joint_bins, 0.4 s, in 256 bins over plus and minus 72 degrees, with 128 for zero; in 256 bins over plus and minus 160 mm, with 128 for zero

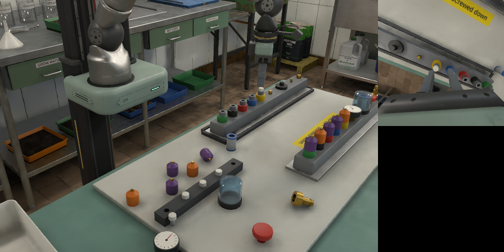R joints -16 29 8 98 -5 54 -4, 529 196 126, 0 0 -100, 50 -87 0, 32. Torso joints 529. Camera 1079 -722 542, -59 65 -48, 74 68 0

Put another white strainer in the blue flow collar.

143 129 126 127 129 128 110 74 128
